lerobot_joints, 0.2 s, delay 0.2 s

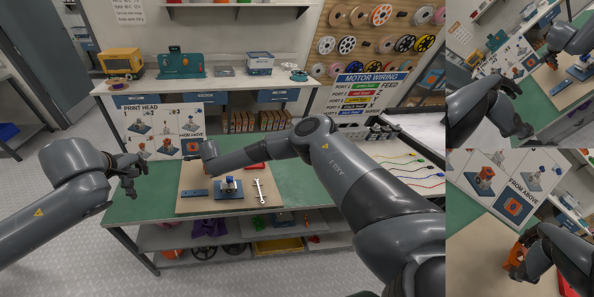R joints 83 33 -112 77 48 -45 102, 697 -72 63, 0 1 -100, 99 -16 0, 45, tips 16 16 123, 26 77 124, 6 77 124, -13 40 64. L joints 28 64 -31 141 43 -85 58, 491 159 263, 0 0 -100, -99 15 0, 69, tips 17 -4 123, 27 -89 125, 6 -89 125, -13 -40 67. Torso joints 757. Camera 133 -18 668, 73 -17 -66, -22 -98 0
{"right_j1.pos": 82.8, "right_j2.pos": 33.4, "right_j3.pos": -112.1, "right_j4.pos": 77.1, "right_j5.pos": 47.9, "right_j6.pos": -45.5, "right_j7.pos": 101.8, "right_grip.pos": 47, "right_thumb_x.pos": 16.3, "right_thumb_y.pos": 15.5, "right_thumb_z.pos": 123.3, "right_index_x.pos": 26.3, "right_index_y.pos": 77.1, "right_index_z.pos": 124.5, "right_middle_x.pos": 5.6, "right_middle_y.pos": 76.9, "right_middle_z.pos": 124.0, "right_ring_x.pos": -13.2, "right_ring_y.pos": 40.2, "right_ring_z.pos": 63.6, "left_j1.pos": 28.3, "left_j2.pos": 64.4, "left_j3.pos": -31.1, "left_j4.pos": 141.0, "left_j5.pos": 43.1, "left_j6.pos": -85.5, "left_j7.pos": 58.1, "left_grip.pos": 72, "left_thumb_x.pos": 16.8, "left_thumb_y.pos": -4.0, "left_thumb_z.pos": 123.4, "left_index_x.pos": 27.4, "left_index_y.pos": -89.0, "left_index_z.pos": 124.7, "left_middle_x.pos": 5.6, "left_middle_y.pos": -89.4, "left_middle_z.pos": 125.0, "left_ring_x.pos": -13.1, "left_ring_y.pos": -40.3, "left_ring_z.pos": 66.8, "t1.pos": 756.8}

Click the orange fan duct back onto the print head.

{"right_j1.pos": 91.2, "right_j2.pos": 46.4, "right_j3.pos": -111.1, "right_j4.pos": 96.2, "right_j5.pos": 50.0, "right_j6.pos": -51.4, "right_j7.pos": 102.0, "right_grip.pos": 31, "right_thumb_x.pos": 19.4, "right_thumb_y.pos": 47.4, "right_thumb_z.pos": 115.4, "right_index_x.pos": 25.3, "right_index_y.pos": 59.1, "right_index_z.pos": 121.4, "right_middle_x.pos": 5.6, "right_middle_y.pos": 59.9, "right_middle_z.pos": 120.0, "right_ring_x.pos": -13.2, "right_ring_y.pos": 40.2, "right_ring_z.pos": 59.5, "left_j1.pos": 28.4, "left_j2.pos": 64.3, "left_j3.pos": -31.2, "left_j4.pos": 141.0, "left_j5.pos": 43.0, "left_j6.pos": -85.5, "left_j7.pos": 58.2, "left_grip.pos": 72, "left_thumb_x.pos": 16.9, "left_thumb_y.pos": -4.0, "left_thumb_z.pos": 123.4, "left_index_x.pos": 27.5, "left_index_y.pos": -89.3, "left_index_z.pos": 124.7, "left_middle_x.pos": 5.6, "left_middle_y.pos": -89.7, "left_middle_z.pos": 125.0, "left_ring_x.pos": -13.1, "left_ring_y.pos": -40.4, "left_ring_z.pos": 66.7, "t1.pos": 756.8}
